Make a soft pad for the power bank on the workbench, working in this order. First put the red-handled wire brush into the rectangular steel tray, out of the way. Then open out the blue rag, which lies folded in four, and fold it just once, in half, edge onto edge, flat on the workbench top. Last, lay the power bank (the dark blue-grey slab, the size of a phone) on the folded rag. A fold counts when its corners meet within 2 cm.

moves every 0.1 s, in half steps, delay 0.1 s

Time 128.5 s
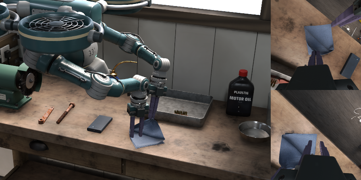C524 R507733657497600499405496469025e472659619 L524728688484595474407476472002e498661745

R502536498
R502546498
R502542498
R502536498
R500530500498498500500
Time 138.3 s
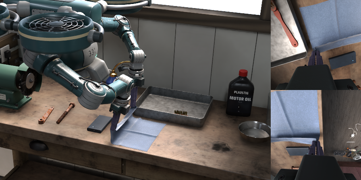C524 R487727662483597519448508415002e468659604 L508727716496600495448494415002e488648765

R583522469492500480500 L583522467
R574540473494500482500 L576540472
R565544475493500484500 L567544476
R556540480495502485500 L558540480
R547538482497502487500 L549538482
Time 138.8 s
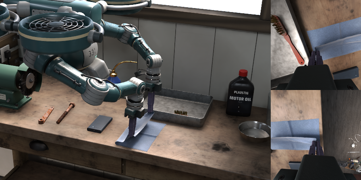C524 R505732655497599513449510415002e470660609 L526733709497600494448494415002e497655753

R543536483498500489500 L544536485
R538532486498500491500 L540534486
R527524490 L529524490
R513512495 L515512495
R504504499498500498500
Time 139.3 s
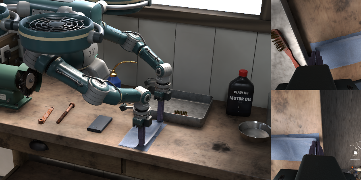C524 R514740652504599512449512415002e470662613 L536740706497600494448494415002e500660745

hold
hold
R500498500
hold
hold
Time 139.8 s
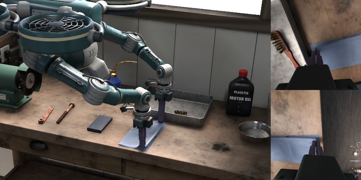C524 R514740652505599511449512415002e470662613 L536740706498600494448494415002e500660745

R504506499 L505506497
R511514496 L510514494
R513518495 L512518492
R511514496500500500516 L509514496500500498516
L507508497
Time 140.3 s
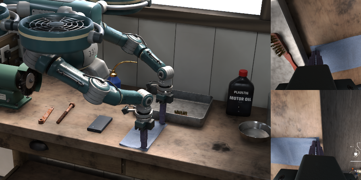C524 R516743651504599511449512415002e470662616 L538743705498600495448494415002e500661742

hold
hold
hold
hold
R500500498
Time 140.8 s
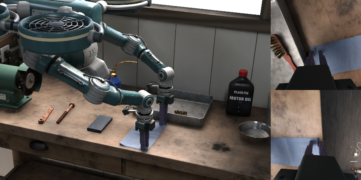C524 R516743651504599511449512415018e470662617 L538743705498600495448495415018e500661741

R497500495 L500500502
R494498490 L501498504
R491498484
R490498481
R486498479
R486498479 L500498500
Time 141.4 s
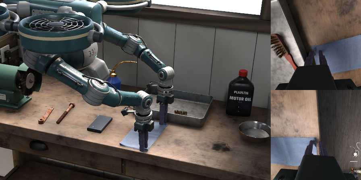C524 R515743648504599511449512415018e469662611 L538743705498600495448495415018e500661742

R491488484 L500488500
R497474493 L500474500
R500454500 L500454500
R500440500 L502440500
R500432500 L500430500
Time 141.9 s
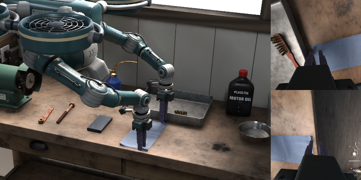C524 R513736645504599511449512415018e469659605 L538737705499600495448495415018e501658745

R500430500 L500430500
R500448500 L498450500
L500476500
L500496500500500502500
hold
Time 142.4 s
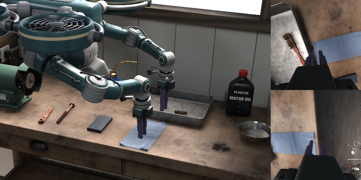C524 R513725645504599511449512415018e470654602 L538725705498600495448495415018e501654747

hold
L493518494500500500497e501500496
L488536489
L485550484
L485552482
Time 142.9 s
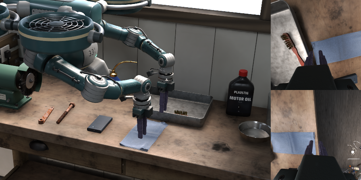C524 R513725645504599511449512415018e470654603 L537730704498600495448494415015e501656746

L487550485500500500497
L488546487
L493540492500500500497
L498536498
L509526504498500500497
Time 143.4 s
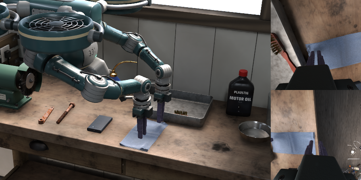C524 R513725645504599511449512415018e470654603 L534741701498600495448494415008e500661742

L519516508
L526506512
L530502513
L530500513
L532500511
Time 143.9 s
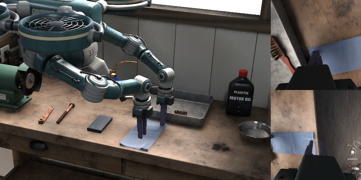C524 R513725645504599511449512415018e470654602 L539744703498600494448493415000e501662739

L533500507
L532498503
L527488500
L519474498
L507454497
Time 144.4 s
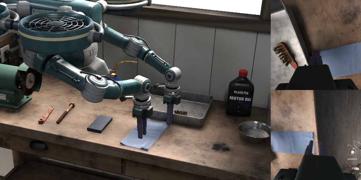C524 R513725645504599511449512415018e470654602 L546742704498600494448493415000e503661734

L498438498
L494436499
L495446497
L495468497
hold
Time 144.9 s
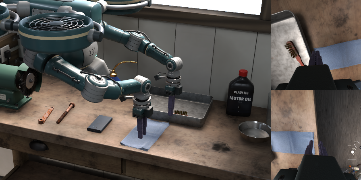C524 R513725645504599511449512415018e470654602 L546729704498600494448494415000e504656740

L498500502502500500500
hold
L500500500
hold
R500494500 L500496500e502490500
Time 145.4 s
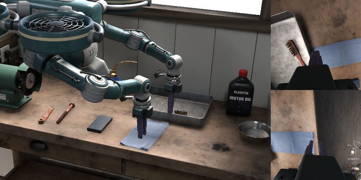C524 R513725645504599511449512415018e470654602 L546729704498600495448494415000e504655740

R500482500e498488500 L500484500e502478502
R500464500e498472500 L502464500e502462502
R500450500e500458500 L502450500e500454502
R500442500e500448498 L500442500e499448504
R500446500e500450500 L500446500e499450504
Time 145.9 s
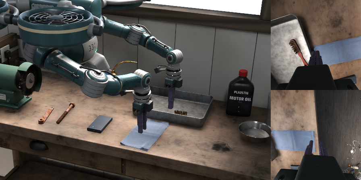C524 R513716645504599511449512415018e470647602 L546720704498600495448494415000e504647740

R500452500e500452500 L500452500e500452502
R500464500e500458502 L500462500e500458498
R500478500e499470504 Le499470496
hold
hold
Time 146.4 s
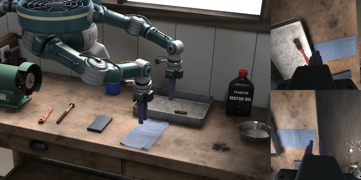C524 R513708645504599511449512415018e469638603 L546712704498600495448494415000e504638740

hold
hold
hold
L480502500500510498540
L455510498502522498540
L427518498505534497540
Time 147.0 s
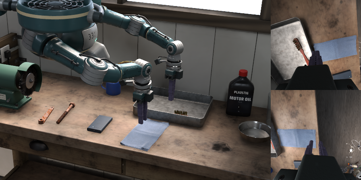C524 R513708645504599511449512415018e469638602 L544713704499600495445495417000e503639742

L411524495507544497540
L398526496507550497540
L395526495509552498540
L392526497509552498540
L392528497508552500540
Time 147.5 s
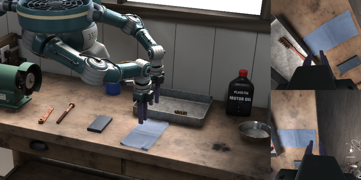C524 R513708645504599511449512415018e469638602 L522718703501600501418501443033e498641750

L392528497508552502540
L392528497510552502534
L391526494510552502500e493526486
L393526495510552502500e495530478
L393526495510552502500
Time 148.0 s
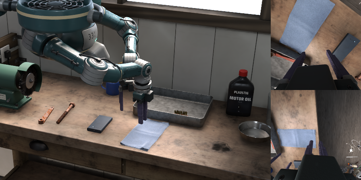C524 R513708645504599511449512415018e469638602 L496725702503600508402504483078e495647749

L392528497510552502500
L398526496509550504500
L404524497509548504500
L423518497509538504500
L443514498507528504500
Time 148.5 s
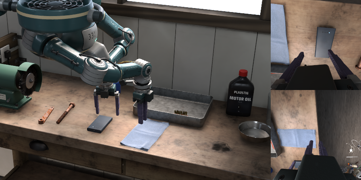C524 R513708645504599511449512415018e469638603 L471731701505599514403502525080e491658740

L472508498
L488502499
L500500500500500500500
L500500500
hold
L502510500
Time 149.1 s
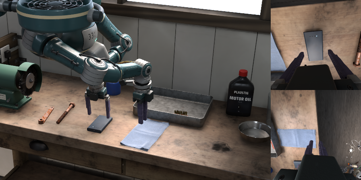C524 R513708645504599511449512415018e469638602 L466733701506599516406500534080e490660738

L505528503
L505542503500502500500
L503544503
L502540500
L502534500
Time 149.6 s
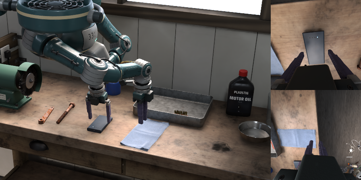C524 R513708645504599511449512415018e469638602 L467740701506599516406500534080e488661737

L500524500
L500512500
hold
hold
L500500500500500500491
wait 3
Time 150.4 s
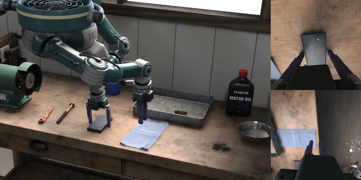C524 R513708645504599511449512415018e469638602 L467744701506599516406500535080e487662737

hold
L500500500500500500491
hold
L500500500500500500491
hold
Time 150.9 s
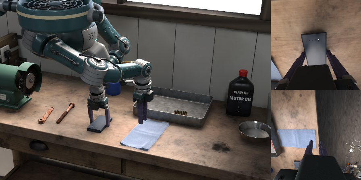C524 R513708645504599511449512415018e469638602 L467744701506599516406500535068e487662737

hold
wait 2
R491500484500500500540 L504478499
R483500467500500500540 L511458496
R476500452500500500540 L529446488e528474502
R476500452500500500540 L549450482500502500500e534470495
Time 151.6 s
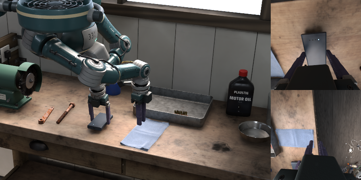C524 R510708640504599511449512415018e467638597 L469738701506599516406500535068e490660737

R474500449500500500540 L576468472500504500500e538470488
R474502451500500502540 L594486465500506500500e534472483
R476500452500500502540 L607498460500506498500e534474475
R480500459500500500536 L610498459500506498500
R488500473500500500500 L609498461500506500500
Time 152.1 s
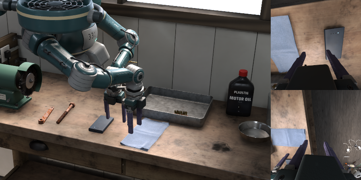C524 R505708629504599511449512415062e460637587 L491734693507598516408500538068e498653733

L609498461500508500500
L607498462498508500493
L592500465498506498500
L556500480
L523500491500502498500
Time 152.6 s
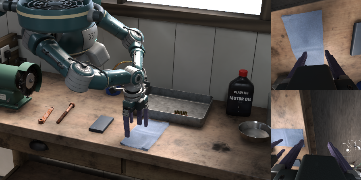C524 R504708627504599511449512415080e459637586 L513734684507599516410500543058e502650724

hold
hold
L480500506500498500522
L460500516
L433502526500496500500
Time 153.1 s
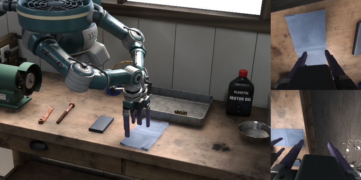C524 R504708627504599511449512415080e459637586 L510733685507599516410500543058e502650725

L417502531500494500500
L404502534500492500500
L400502535500494500500
L398502537500494500500
L400502535502494502500
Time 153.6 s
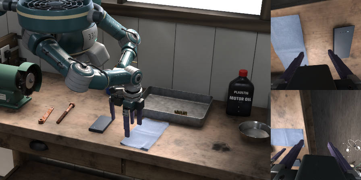C524 R504708627504599511449512415080e459637586 L488734693507599516408501538080e497654734

L402502534502492502500
L411502532
L426500527500494500500
L447500519e485512505
L471500510
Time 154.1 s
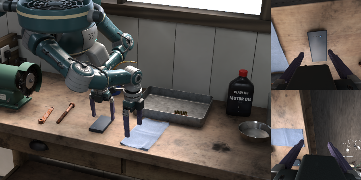C524 R504708627504599511449512415080e459637586 L469734700506599516406500533080e490659738

hold
hold
hold
L504518501
L508534502
L505542503
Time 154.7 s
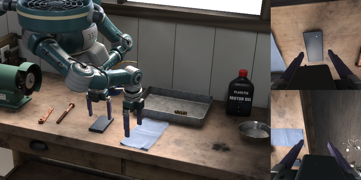C524 R504708627504599511449512415080e459637586 L468736701506598516406500533080e490660737

L504536501
L502532500
L502528500
hold
hold
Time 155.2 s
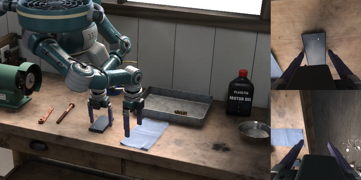C524 R504708627504599511449512415080e459637586 L469744701506598516406500533080e488662736

L500500500
hold
hold
L500500500500500500474
hold
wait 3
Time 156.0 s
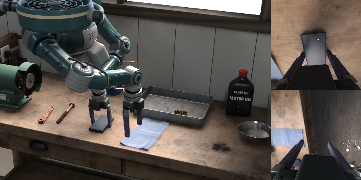C524 R504708627504599511449512415080e459637586 L469744701506598516406500533068e488662736

hold
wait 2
L505478497
L516456493
L542450485500502500500
L567460476
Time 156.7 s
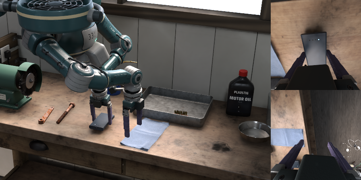C524 R504708627504599511449512415080e459637586 L472738700506599516406500534068e491659737

L591476467502504500500
L607488460500506500500
L614496456500508500500
L616496456498510500500
L614496456498510498500
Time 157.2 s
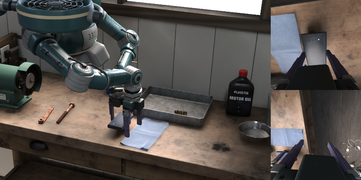C524 R504708627504599511449512415080e459637586 L496735690506598516408499539068e499653731

L611498459500510498500e525478452
L596504464500508498500
L574514471
L542528485
L516536493500502500500
